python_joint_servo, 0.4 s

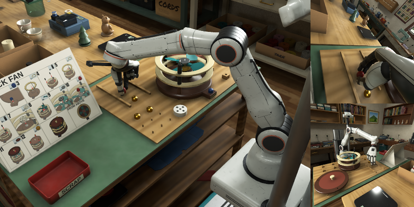R joints -23 26 83 -61 75 66, 711 145 36, 0 0 -100, 66 -75 0, 20, tips 21 46 176, 34 86 178, 9 88 178, -15 61 79, -31 59 72. Torso joints 305. Base. Camera -240 860 883, 56 -54 -62, -71 -70 -3
arm.servo_j([-0.399, 0.458, 1.446, -1.057, 1.308, 1.158])
arm.gripper.move(0.020)
arm.move_thumb(0.021, 0.046, 0.176)
arm.move_index(0.034, 0.086, 0.178)
arm.move_middle(0.009, 0.088, 0.178)
arm.move_ring(-0.015, 0.061, 0.079)
arm.move_little(-0.031, 0.059, 0.072)
torso.move(0.305)
base.move(0.000, 0.000, 0.000)

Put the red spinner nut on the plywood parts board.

arm.servo_j([-0.399, 0.462, 1.455, -1.057, 1.296, 1.170])
arm.gripper.move(0.006)
arm.move_thumb(0.022, 0.053, 0.174)
arm.move_index(0.033, 0.083, 0.177)
arm.move_middle(0.009, 0.083, 0.176)
arm.move_ring(-0.014, 0.060, 0.079)
